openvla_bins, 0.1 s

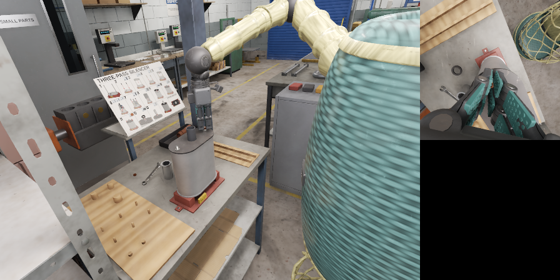R -21 -58 842, 8 87 49, 20 46 -86, 5. Base. Camera 627, -7 -87 -49

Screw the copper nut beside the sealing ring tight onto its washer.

128 128 128 131 163 147 1 128 128 128
